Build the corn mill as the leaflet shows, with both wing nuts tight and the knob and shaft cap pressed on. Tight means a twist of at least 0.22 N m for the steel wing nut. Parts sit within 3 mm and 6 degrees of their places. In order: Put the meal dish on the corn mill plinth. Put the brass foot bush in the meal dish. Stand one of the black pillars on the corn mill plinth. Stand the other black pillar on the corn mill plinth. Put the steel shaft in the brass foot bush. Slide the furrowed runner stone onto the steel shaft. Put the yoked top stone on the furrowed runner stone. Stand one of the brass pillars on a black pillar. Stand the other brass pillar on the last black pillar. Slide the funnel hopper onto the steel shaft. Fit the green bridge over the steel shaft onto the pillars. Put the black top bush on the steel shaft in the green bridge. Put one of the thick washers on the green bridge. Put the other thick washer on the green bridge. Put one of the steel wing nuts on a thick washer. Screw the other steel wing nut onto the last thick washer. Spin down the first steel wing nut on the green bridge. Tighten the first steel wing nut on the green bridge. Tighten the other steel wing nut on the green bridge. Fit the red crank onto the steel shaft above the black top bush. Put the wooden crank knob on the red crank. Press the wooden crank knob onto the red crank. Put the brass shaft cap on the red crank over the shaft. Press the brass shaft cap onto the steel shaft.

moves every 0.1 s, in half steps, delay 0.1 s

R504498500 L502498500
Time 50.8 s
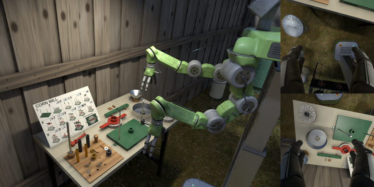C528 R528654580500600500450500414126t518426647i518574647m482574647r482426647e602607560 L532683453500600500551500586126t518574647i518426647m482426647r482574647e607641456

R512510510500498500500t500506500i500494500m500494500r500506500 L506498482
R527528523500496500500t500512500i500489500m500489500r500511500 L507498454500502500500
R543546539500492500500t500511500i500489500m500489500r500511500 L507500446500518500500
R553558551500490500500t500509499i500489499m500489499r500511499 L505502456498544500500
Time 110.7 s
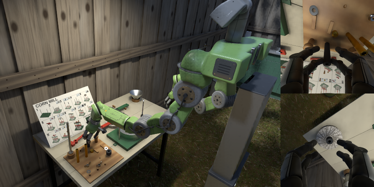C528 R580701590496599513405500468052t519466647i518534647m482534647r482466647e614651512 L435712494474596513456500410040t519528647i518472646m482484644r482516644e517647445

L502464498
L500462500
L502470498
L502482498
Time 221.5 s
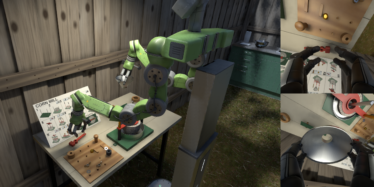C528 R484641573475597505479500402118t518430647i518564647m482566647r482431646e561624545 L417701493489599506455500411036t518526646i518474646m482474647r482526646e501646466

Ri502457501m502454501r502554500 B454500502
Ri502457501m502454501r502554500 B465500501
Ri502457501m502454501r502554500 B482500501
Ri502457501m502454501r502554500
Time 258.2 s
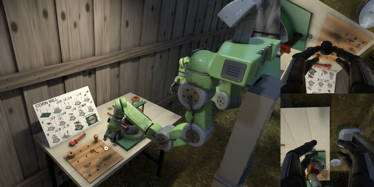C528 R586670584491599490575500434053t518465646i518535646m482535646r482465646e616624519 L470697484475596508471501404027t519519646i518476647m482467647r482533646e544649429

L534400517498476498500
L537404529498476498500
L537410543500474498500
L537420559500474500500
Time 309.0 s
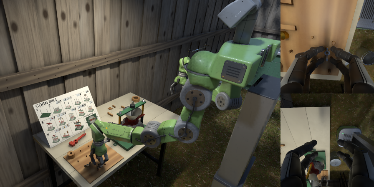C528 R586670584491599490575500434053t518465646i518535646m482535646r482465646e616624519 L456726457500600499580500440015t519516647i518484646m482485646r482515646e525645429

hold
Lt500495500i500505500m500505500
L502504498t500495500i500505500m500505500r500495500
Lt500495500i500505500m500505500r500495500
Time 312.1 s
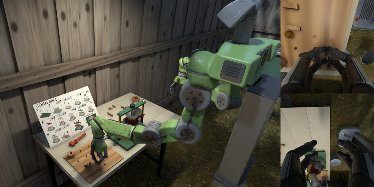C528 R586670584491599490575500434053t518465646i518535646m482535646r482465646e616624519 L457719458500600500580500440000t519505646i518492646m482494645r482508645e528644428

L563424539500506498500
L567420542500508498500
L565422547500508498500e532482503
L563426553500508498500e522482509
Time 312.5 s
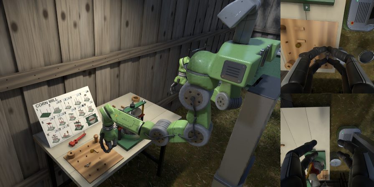C528 R586670584491599490575500434053t518465646i518535646m482535646r482465646e616624519 L469703466499600500577500436000t519505646i518492646m482494645r482508645e537641428

Re498508504 L561430561500508498500
L560436567500508498500
L558440573500508496500
L556444577500508496500
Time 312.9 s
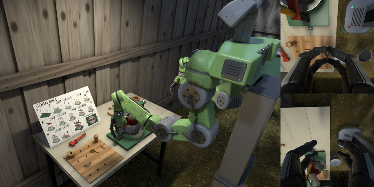C528 R586670584491599490575500434053t518465646i518535646m482535646r482465646e616625519 L482688479499600500573501431000t519505646i518492646m482494645r482508645e542636430

L554444581500508498500
L554446581500506498500
L554446581502506498500
L554446581502508500500
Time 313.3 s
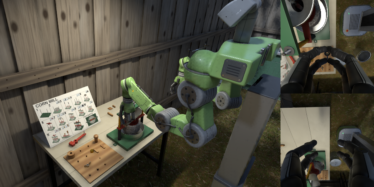C528 R586670584491599490575500434053t518465646i518535646m482535646r482465646e616625519 L494677496500600499569500428000t519505646i518492646m482494645r482508645e541628438

L554446579502508500500
L552446579500508498500
L552448579500508498500e497462560
L550452583502508500500
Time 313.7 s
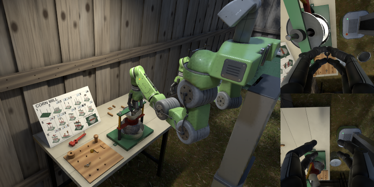C528 R586670584491599490575500434053t518465646i518535646m482535646r482465646e616625519 L505665514500600499565499424000t519505646i518492646m482494645r482508645e541619448

L546456587502508500500
L540466593502508500500
L534478597502508500500
L526490601504506500500
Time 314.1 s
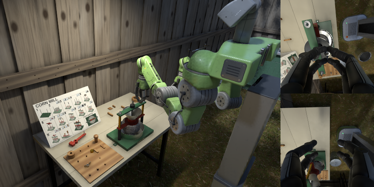C528 R586670584491599490575500434053t518465646i518535646m482535646r482465646e616625519 L515656534500600499560499420000t519505646i518492646m482494645r482508645e542610464

L516500598504506500500
L510504576504506500500
Re498498504 L505502552504504500500e497488544
L503500524
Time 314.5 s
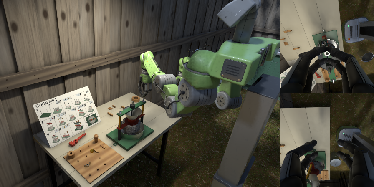C528 R586670584491599490575500434053t518465646i518535646m482535646r482465646e616625519 L519656554501600498556498417000t519505646i518492646m482494645r482508645e541602481

hold
hold
hold
hold
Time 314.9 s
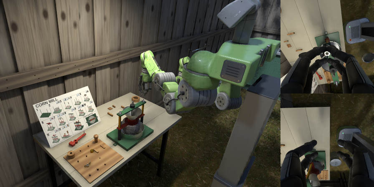C528 R586670584491599490575500434053t518465646i518535646m482535646r482465646e616624519 L520656558500600500556499417000t519505646i518492646m482494645r482508645e541602484

hold
hold
hold
hold
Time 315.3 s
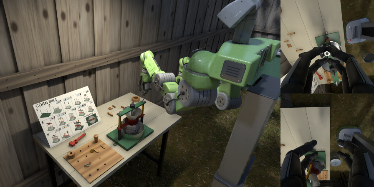C528 R586670584491599489575500434053t518465646i518535646m482535646r482465646e616624519 L520656558500600500556500417000t519505646i518492646m482494645r482508645e541602484

L500498494
hold
hold
hold
L502512498
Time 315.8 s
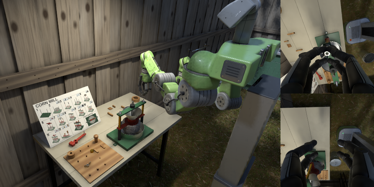C528 R586670584491599490575500434053t518465646i518535646m482535646r482465646e616624519 L520656558500600500556500417000t519505646i518492646m482494645r482508645e541602483

L504526498
L506528498
L504520498502500502500
L500516494
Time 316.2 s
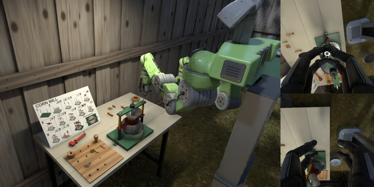C528 R586670584491599490575500434053t518465646i518535646m482535646r482465646e616624519 L520661558500600500556500417000t519505646i518492646m482494645r482508645e541605484

L496516492
L494514492
L494514492
L498510494
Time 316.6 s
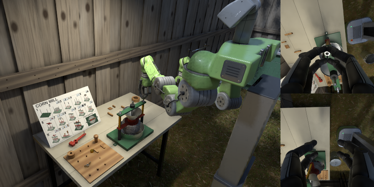C528 R586670584491599490575500434053t518465646i518535646m482535646r482465646e616624519 L520664558500600501556501417000t519505646i518492646m482494645r482508645e541607483

L500508496
L500510496
hold
L500498496
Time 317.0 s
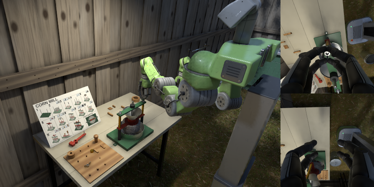C528 R586670584491599490575500434053t518465646i518535646m482535646r482465646e616624519 L519666558500600500556501417000t519505646i518492646m482494645r482508645e541608483

hold
hold
L500504496
L500510496500508500500
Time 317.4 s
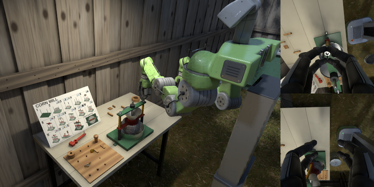C528 R586670584491599490575500434053t518465646i518535646m482535646r482465646e616624519 L519666558500600501556501417000t519505646i518492646m482494645r482508645e541608482

L500508496500546500500
L500506496500584500500
L498506498498604502500
L498506498498602502500
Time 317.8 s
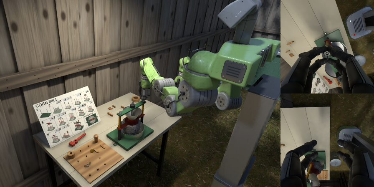C528 R586670584491599490575500434053t518465646i518535646m482535646r482465646e616624519 L520667557500600501527501404000t519505646i518492646m482494645r482508645e541610483

L500504498500564502500
L500504496500524502500
hold
hold
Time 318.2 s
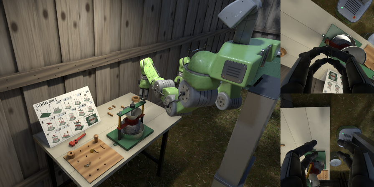C528 R586670584491599490575500434053t518465646i518535646m482535646r482465646e616624519 L520667557500600501479501402000t519505646i518492646m482494645r482508645e541612483

Lt499481489i501529483m501527483r501473484
Lt500493497i500511496m500510496r500490496
Lt500501500i500500501m500499500r500501500
Lt500501500i500499500m500499500r500501500
Lt500501500i500498500m500498500r500501500
Lt500502499i500498499r500501499
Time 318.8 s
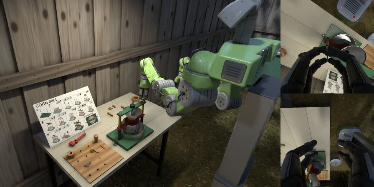C528 R586670584491599490575500434053t518465646i518535646m482535646r482465646e616624519 L519667557500600501479501402002t519508646i518490647m482492646r482510646e541612483

L500502498t500507500i500495500m500494500r500505500
L500500496500500500500t500512500i500490500m500490500r500511500
L502498496t500509501i500492501r500511501
Li500496501r500506501
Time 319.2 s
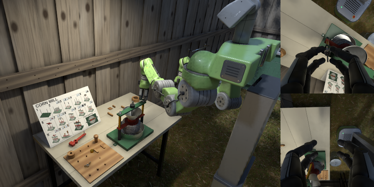C528 R586670584491599489575500434053t518465646i518535646m482535646r482465646e616624519 L519668558500600500479500402017t519516646i518484646m482486646r482517646e541612483

Li500499500r500500501
hold
L500494496
L498470494
L498444484500498500500m500499500
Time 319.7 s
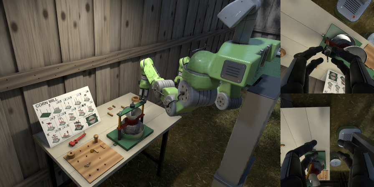C528 R586670584491599490575500434053t518465646i518535646m482535646r482465646e616624519 L519668558500600500479500402022t519519647i518481646m482482646r482519647e541612483

L491436456500492500500e495492474
L482442424500484500500
L474450405500480498500
L468460397498478498500
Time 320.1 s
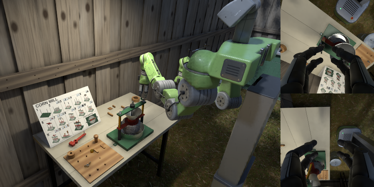C528 R586670584491599489575500434053t518465646i518535646m482535646r482465646e616624519 L517656550499600501484501401022t519519647i518481646m482481646r482519647e541611476

L460476395496478498500
L454494399496478498500
L446512405496476500500
L442528409496476500500
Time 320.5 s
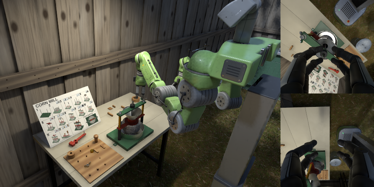C528 R586670584491599489575500434053t518465646i518535646m482535646r482465646e616624519 L509650528500600502500502400022t519519647i518481646m482481646r482519647e540611460

L438538411498478498500
L436544413498480498500
L436546415498480500500
L438544417498478500500
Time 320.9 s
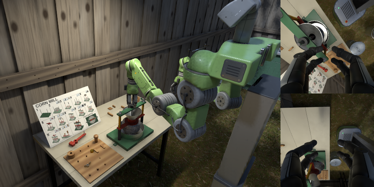C528 R586670584491599489575500434053t518465646i518535646m482535646r482465646e616624519 L496657510500600501517501401022t519519647i518481646m482481646r482519647e538617448

L438544417498478500500
L438546417500480502500
L438544419500480502500
L438544419498480500500
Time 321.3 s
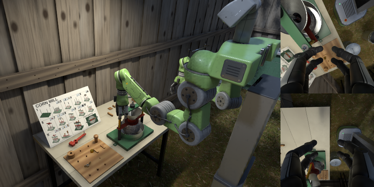C528 R586670584491599489575500434053t518465646i518535646m482535646r482465646e616624519 L482667493500600501532501405022t519519647i518481646m482481646r482519647e535624439

L438546421500478500500
L438550425500478502500
L438558431500480502500
L439564437500480502500
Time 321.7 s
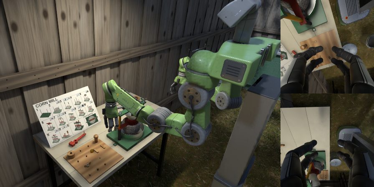C528 R586670584491599490575500434053t518465646i518535646m482535646r482465646e616624519 L469678476501600501547500412022t519519647i518481646m482481646r482519647e532629433

L439572447500478502500
L439578455498478502500
L439582461498480502500
L439584465500480504500
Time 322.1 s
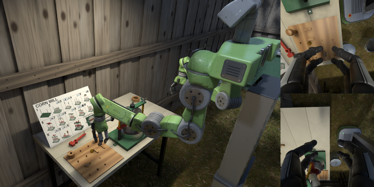C528 R586670584491599490575500434053t518465646i518535646m482535646r482465646e616624519 L455693464501600500560499420022t519519647i518481646m482481646r482519647e524634431

L443584469500480504500
L447580469500480504500
L457562477500484504500
L472540485502490504500
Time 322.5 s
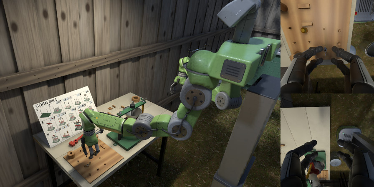C528 R586670584491599490575500434053t518465646i518535646m482535646r482465646e616624519 L443712457501600500571499430022t519519647i518481646m482481646r482519647e514637431

Re498498502 L486518492e488508500
Re498496502 L498504498500498502500e498510500
hold
hold
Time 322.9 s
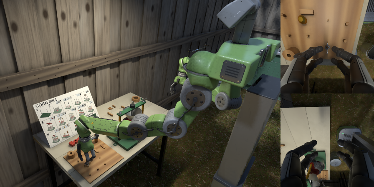C528 R586670584491599490575500434053t518465646i518535646m482535646r482465646e616624519 L438718455500600500575500434022t519519647i518481646m482481646r482519647e510638431

hold
hold
hold
hold
L502498502
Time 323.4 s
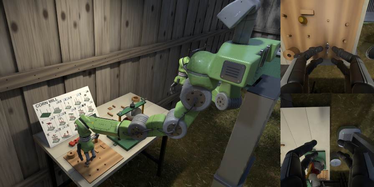C528 R586670584491599490575500434053t518465646i518535646m482535646r482465646e616624519 L438718455500600500575500434022t519519647i518481646m482481646r482519647e510638431

hold
hold
hold
L506522500
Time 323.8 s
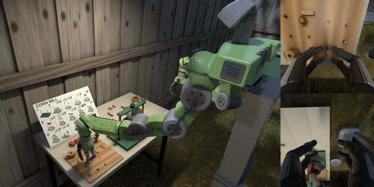C528 R586670584491599490575500434053t518465646i518535646m482535646r482465646e616624519 L439717456500600500575500434022t519519647i518481646m482481646r482519647e510638431

L508546500
L506546500
L502532500
L502516500
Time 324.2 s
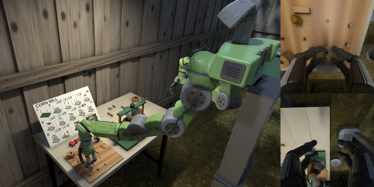C528 R586670584491599490575500434053t518465646i518535646m482535646r482465646e616624519 L439726456500600500575500434022t519519647i518481646m482481646r482519647e509639432

hold
L502498498
hold
Lt500497500i500502500m500502500r500497500
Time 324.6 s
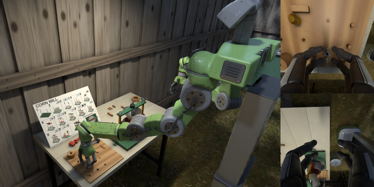C528 R586670584491599490575500434053t518465646i518535646m482535646r482465646e616624519 L439727456500600500575500434022t519519647i518481646m482481646r482519647e509639432

Lt500495500i500504500m500504500r500494500
Lt500495500i500504500
Lt500495500i500505500m500504500r500494500
Lt500495500i500505500m500504500r500494500
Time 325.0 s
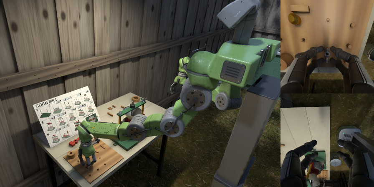C528 R586670584491599490575500434053t518465646i518535646m482535646r482465646e616624519 L439727456500600500575500434014t519514647i518485646m482484646r482514647e509639432

Lt500495500i500505500m500504500r500494500
Lt500495500i500505500m500504500r500494500
Lt500495500i500505500m500504500r500494499
Lt500495500i500505500m500504500
